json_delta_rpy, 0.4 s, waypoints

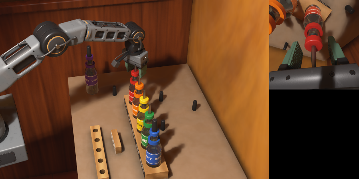R 682 128 213, 9 4 -100, -49 87 0, 56. Base. Camera 185 -1098 1178, 29 72 -63, 93 -37 0

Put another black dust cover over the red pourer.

{"arm": {"position": {"x": -2.9, "y": -0.4, "z": 56.5}, "rotation": {"roll": 0.0, "pitch": -0.1, "yaw": 0.0}}}
